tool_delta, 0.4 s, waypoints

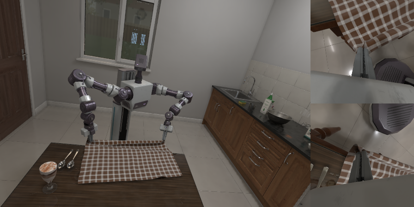R -342 821 1056, 9 99 12, 58 -15 80, 2. L 220 818 1204, -13 72 -68, -91 18 36, 2. Camera 832, 7 38 92, 98 -18 0

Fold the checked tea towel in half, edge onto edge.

R518515496499504502503 L495508486508506506498
